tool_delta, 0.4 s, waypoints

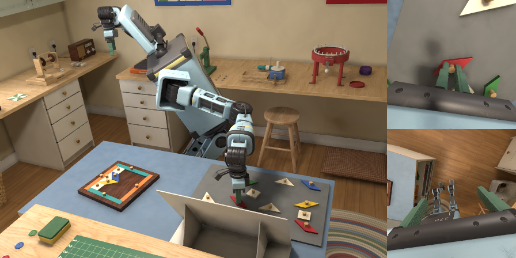R -505 524 1954, 0 100 0, -11 0 99, 110. L 107 940 1100, 1 100 0, 2 0 100, 14. Base. Camera 971, -4 48 88, 100 8 0

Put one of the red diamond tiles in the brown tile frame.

R500500500 L502501481500500499487
